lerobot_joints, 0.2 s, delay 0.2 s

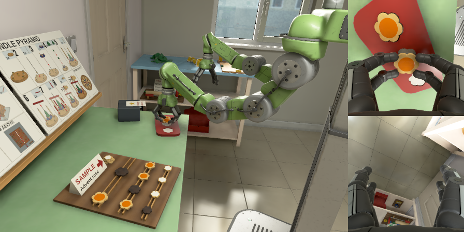R joints 14 24 73 16 121 147 53, 594 -330 130, 0 0 -100, 60 80 0, 126, tips 18 -74 147, 18 74 147, -18 74 147, -18 -74 147. L joints -12 29 27 59 119 150 138, 607 84 26, 1 -2 -100, -99 -14 0, 28, tips 18 23 130, 18 -21 130, -18 -21 131, -18 22 131. Torso joints 613. Base. Camera 25 1065 566, 44 -80 -41, -86 -50 5
{"right_j1.pos": 14.5, "right_j2.pos": 24.0, "right_j3.pos": 72.5, "right_j4.pos": 15.9, "right_j5.pos": 120.9, "right_j6.pos": 146.7, "right_j7.pos": 53.5, "right_grip.pos": 100, "right_thumb_x.pos": 18.4, "right_thumb_y.pos": -73.9, "right_thumb_z.pos": 146.7, "right_index_x.pos": 18.4, "right_index_y.pos": 73.7, "right_index_z.pos": 146.7, "right_middle_x.pos": -18.4, "right_middle_y.pos": 73.7, "right_middle_z.pos": 146.7, "right_ring_x.pos": -18.4, "right_ring_y.pos": -73.7, "right_ring_z.pos": 146.7, "left_j1.pos": -11.7, "left_j2.pos": 28.8, "left_j3.pos": 26.9, "left_j4.pos": 58.5, "left_j5.pos": 119.1, "left_j6.pos": 149.9, "left_j7.pos": 138.3, "left_grip.pos": 22, "left_thumb_x.pos": 18.1, "left_thumb_y.pos": 23.3, "left_thumb_z.pos": 130.2, "left_index_x.pos": 18.4, "left_index_y.pos": -20.7, "left_index_z.pos": 130.3, "left_middle_x.pos": -18.4, "left_middle_y.pos": -21.2, "left_middle_z.pos": 130.8, "left_ring_x.pos": -18.4, "left_ring_y.pos": 22.1, "left_ring_z.pos": 131.2, "t1.pos": 612.8, "forward.pos": 0.0, "left.pos": 0.0, "turn_left.pos": 0.0}

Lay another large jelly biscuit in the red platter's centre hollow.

{"right_j1.pos": 14.5, "right_j2.pos": 24.0, "right_j3.pos": 72.6, "right_j4.pos": 15.9, "right_j5.pos": 120.9, "right_j6.pos": 146.7, "right_j7.pos": 53.5, "right_grip.pos": 100, "right_thumb_x.pos": 18.4, "right_thumb_y.pos": -73.8, "right_thumb_z.pos": 146.7, "right_index_x.pos": 18.4, "right_index_y.pos": 73.6, "right_index_z.pos": 146.7, "right_middle_x.pos": -18.4, "right_middle_y.pos": 73.6, "right_middle_z.pos": 146.7, "right_ring_x.pos": -18.4, "right_ring_y.pos": -73.6, "right_ring_z.pos": 146.7, "left_j1.pos": -12.2, "left_j2.pos": 29.1, "left_j3.pos": 23.8, "left_j4.pos": 59.7, "left_j5.pos": 121.2, "left_j6.pos": 146.4, "left_j7.pos": 141.3, "left_grip.pos": 10, "left_thumb_x.pos": 18.1, "left_thumb_y.pos": 19.7, "left_thumb_z.pos": 129.2, "left_index_x.pos": 18.4, "left_index_y.pos": -14.8, "left_index_z.pos": 127.5, "left_middle_x.pos": -18.4, "left_middle_y.pos": -14.5, "left_middle_z.pos": 127.9, "left_ring_x.pos": -18.4, "left_ring_y.pos": 15.0, "left_ring_z.pos": 128.0, "t1.pos": 612.9, "forward.pos": 0.0, "left.pos": 0.1, "turn_left.pos": 0.0}
